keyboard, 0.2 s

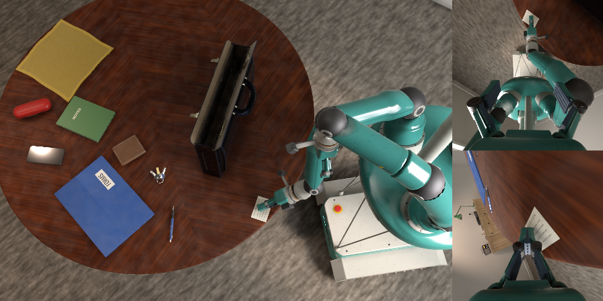R 23 1719 497, -79 59 -17, 57 81 14, 0. L 190 1257 505, 0 100 0, -14 0 99, 96. Camera 2485, -6 92 39, 100 6 0

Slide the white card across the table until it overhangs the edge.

R> d32 r1 w8 k1
